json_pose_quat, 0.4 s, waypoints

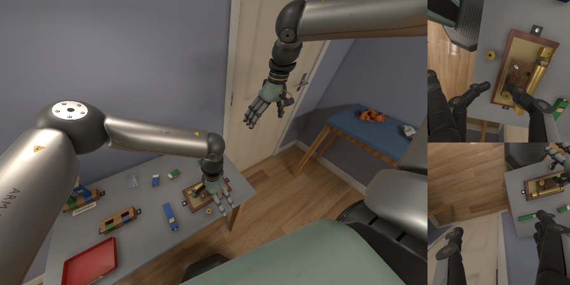R 502 -379 351, 0 0 -100, 0 100 0, 126, tips 0 -75 145, 23 74 147, 0 74 147, -23 74 147. L 394 -117 89, -1 0 -100, 93 36 -1, 29, tips 0 24 145, 23 -103 129, 0 -22 146, -23 -103 129. Base. Camera 132 -30 688, 66 -24 -71, -34 -94 0
{"right": {"position": [0.502, -0.379, 0.351], "rotation": [0.001, 0.000, -1.000, 0.000], "gripper": 0.126, "thumb": [0.000, -0.075, 0.145], "index": [0.023, 0.074, 0.147], "middle": [0.000, 0.074, 0.147], "ring": [-0.023, 0.074, 0.147]}, "left": {"position": [0.394, -0.117, 0.089], "rotation": [0.005, -0.566, -0.824, 0.002], "gripper": 0.029, "thumb": [0.000, 0.024, 0.145], "index": [0.023, -0.103, 0.129], "middle": [0.000, -0.022, 0.146], "ring": [-0.023, -0.103, 0.129]}, "base": [0.000, 0.000, 0.000]}

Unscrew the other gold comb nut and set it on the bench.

{"right": {"position": [0.502, -0.379, 0.350], "rotation": [0.001, 0.000, -1.000, -0.001]}, "left": {"position": [0.421, -0.140, 0.089], "rotation": [0.003, -0.776, -0.631, 0.003], "middle": [0.000, -0.023, 0.146], "ring": [-0.023, -0.102, 0.129]}}
